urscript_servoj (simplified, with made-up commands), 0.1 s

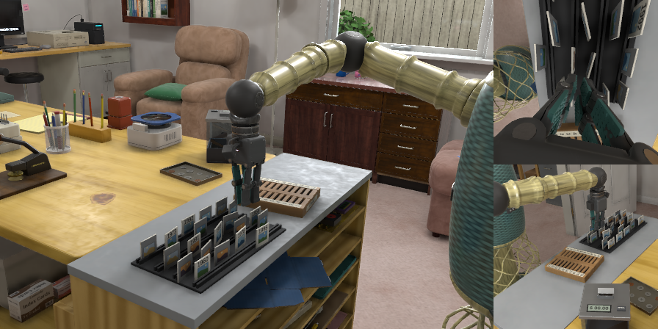R joints 105 16 79 102 107 80 13, 636 140 93, -7 2 -100, 94 -34 -7, 10. Torso joints 481. Camera 123 1116 550, 44 -84 -32, -88 -48 3
servoj([1.8380, 0.2815, 1.3746, 1.7847, 1.8712, 1.3925, 0.2277])
rq_move(233)
set_torso([0.481])

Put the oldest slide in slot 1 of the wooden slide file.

servoj([1.8415, 0.3297, 1.3631, 1.8761, 1.7932, 1.3792, 0.0449])
rq_move(232)
